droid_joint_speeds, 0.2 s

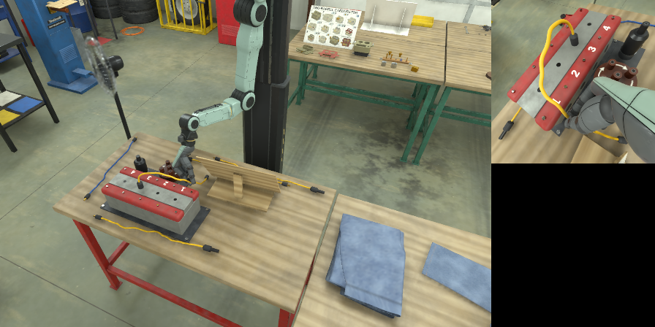R joints 19 3 100 12 -78 73, 591 -74 126, 36 65 -67, 26 -76 -59, 0, tips 20 46 150, 22 62 150, 8 53 77, -13 50 69. Torso joints 825. Base. Camera 1439 591 1186, -67 -31 -67, -41 91 -2

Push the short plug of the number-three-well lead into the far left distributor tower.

[0.03, 0.23, 0.06, -0.16, -0.61, -0.08, 1.00, 0.000, 0.000, 0.000, 0.000, 0.000, 0.000, 0.000, 0.006, -0.002, 0.000, 0.009, -0.003, 0.000, 0.000, 0.000, 0.00]
